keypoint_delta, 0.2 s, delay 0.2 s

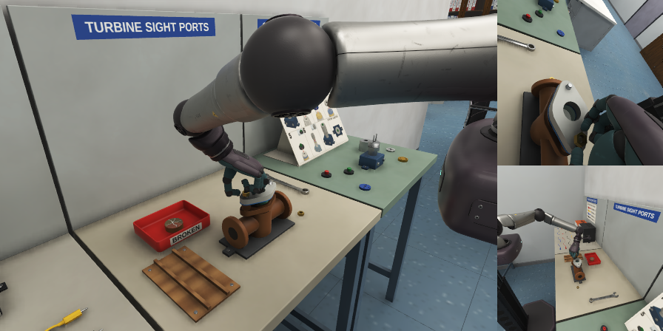R -11 370 656, -1 100 -1, 98 1 20, 14, tips 17 27 106, 17 67 108, 6 43 74, -10 40 66, -21 40 59. Base. Camera 505, -1 40 92, 100 1 0

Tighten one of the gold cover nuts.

R502499501523500485479499519t500505500i500494500m500500500l500500500 B500500500
